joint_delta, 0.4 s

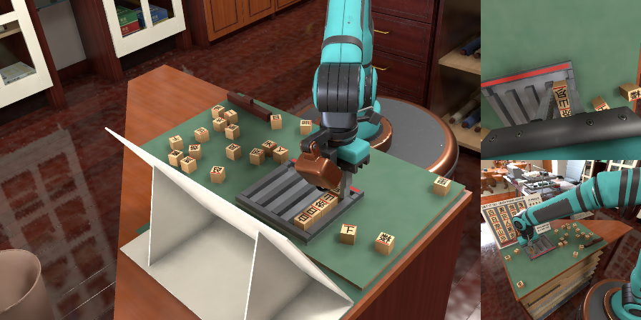R joints -47 10 109 0 61 33, 510 477 763, 0 0 -100, -23 97 0, 25. Camera 1037 1113 1430, -36 -73 -58, -86 51 -9

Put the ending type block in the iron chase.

R501503502500496494511
